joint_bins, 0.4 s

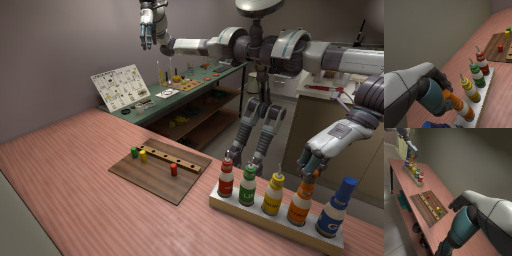R joints 96 72 -30 114 105 -95 2, 539 -363 515, 0 0 -100, 74 68 0, 119, tips 21 -14 152, 30 130 154, 6 130 155. L joints 82 93 -57 107 94 -53 -1, 619 565 264, 4 -3 -100, -97 25 -4, 18, tips 22 -38 153, 34 -76 154, 10 -77 154. Torso joints 490. Base. Camera 1130 661 677, -55 -66 -52, -75 66 -4

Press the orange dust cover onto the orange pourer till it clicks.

128 128 128 128 128 128 128 255 128 128 128 128 128 128 128 128 128 128 128 128 128 128 127 128 6 128 128 128 128 128 128 128 128 128 128 128 128 128
